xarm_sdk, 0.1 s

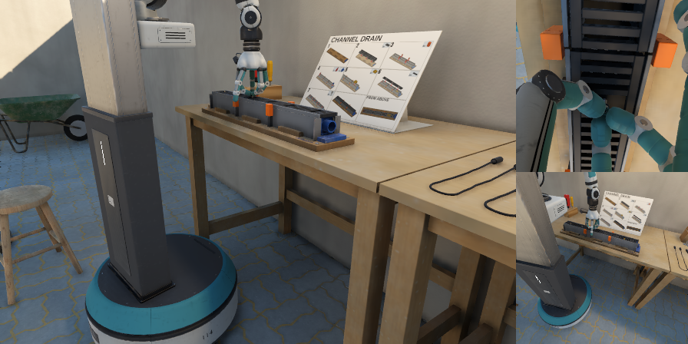R 301 -237 946, 0 0 -100, 48 -88 0, 5, tips 0 -9 133, 89 -29 145, 7 9 133, -7 8 133, -89 -29 145. Base. Camera -529 -1151 1100, 64 69 -34, 73 -69 -1
arm.set_servo_cartesian([301.2, -236.8, 946.2, -179.9, -0.2, 28.9])
arm.set_gripper_position(26)
arm.move_thumb(0.0, -9.3, 133.4)
arm.move_index(89.1, -28.7, 144.7)
arm.move_middle(6.9, 9.2, 132.9)
arm.move_ring(-6.5, 8.0, 132.8)
arm.move_little(-88.9, -28.7, 144.8)
base.move(0.0, 0.0, 0.0)

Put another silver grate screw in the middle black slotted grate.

arm.set_servo_cartesian([301.8, -236.9, 944.5, -179.9, -0.2, 28.9])
arm.set_gripper_position(0)
arm.move_thumb(0.0, -3.4, 128.9)
arm.move_index(89.8, -29.0, 144.5)
arm.move_middle(3.0, 4.4, 128.9)
arm.move_ring(-3.2, 4.2, 128.8)
arm.move_little(-89.0, -28.6, 144.7)
base.move(0.1, -0.1, 0.0)
